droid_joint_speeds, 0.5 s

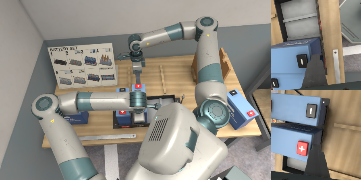R joints 103 54 -105 113 -71 81 6, 509 -264 192, -19 15 -97, 75 -62 -24, 0. L joints 95 -2 -91 129 79 -86 2, 355 -128 192, 18 -15 -97, -75 62 -23, 0. Torso joints 678. Base. Camera 23 132 1072, 44 -33 -84, -67 -74 -6

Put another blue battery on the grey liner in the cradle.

[-0.07, 0.00, -0.02, 0.00, -0.07, -0.06, -0.01, 1.00, -0.06, -0.01, -0.08, 0.00, -0.10, 0.01, 0.02, 1.00, 0.000, 0.000, 0.000, 0.000]
